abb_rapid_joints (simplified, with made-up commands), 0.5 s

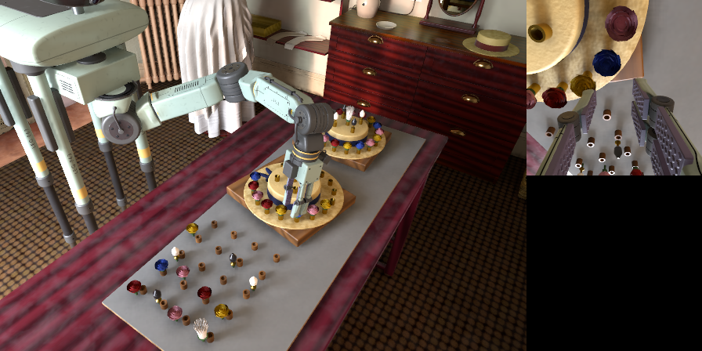R joints -48 106 86 75 -114 -97 83, 796 61 939, -6 -15 -99, 93 -37 0, 38. Torso joints 601. Base. Camera 1152 -604 1639, -44 64 -63, 82 57 1
MoveAbsJ [-48.5,106.3,86.2,74.9,-114.3,-96.6,82.5], v10, fine, tool0;
g_MoveTo 38.3;
Set_torso [601.3];
Set_base [0.0,0.0,0.0];

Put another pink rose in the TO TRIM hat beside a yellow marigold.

MoveAbsJ [-46.9,107.7,84.7,91.8,-117.0,-90.4,64.2], v300, fine, tool0;
Set_base [-0.1,-0.1,0.0];
